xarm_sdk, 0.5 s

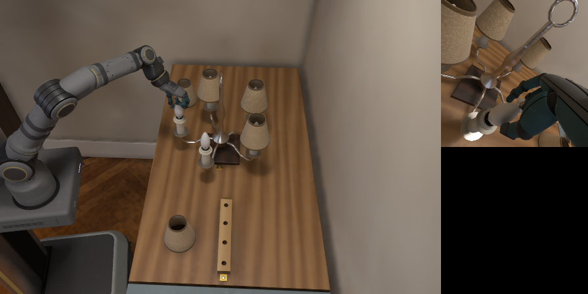R 553 205 230, -1 2 -100, 87 -49 -2, 19, tips 7 17 104, 21 58 105, 6 37 59. Base. Camera 563 -802 1165, 9 65 -76, 99 -13 1
arm.set_servo_cartesian([553.2, 205.2, 230.1, -178.7, -0.7, 60.6])
arm.set_gripper_position(196)
arm.move_thumb(6.9, 16.7, 104.1)
arm.move_index(21.0, 58.4, 105.3)
arm.move_middle(5.8, 37.4, 59.3)
base.move(0.0, 0.0, 0.0)

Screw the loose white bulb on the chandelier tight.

arm.set_servo_cartesian([553.0, 205.3, 229.7, -178.7, -0.7, 60.6])
arm.set_gripper_position(0)
arm.move_thumb(10.2, 32.7, 103.1)
arm.move_index(20.1, 40.7, 101.5)
arm.move_middle(5.8, 37.4, 59.4)
base.move(-0.1, -0.1, 0.0)
